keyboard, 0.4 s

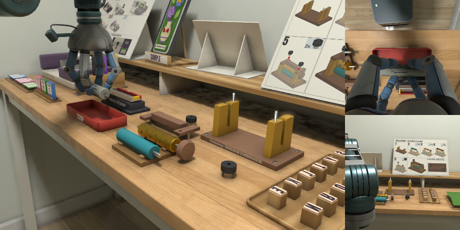R -206 189 797, 0 100 0, 10 0 100, 42, tips 0 -31 156, 30 0 157, 0 30 157, -30 0 157. Base. Camera 280, 0 32 95, 100 -1 0

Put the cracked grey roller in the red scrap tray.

> a1 f47 s1 x15
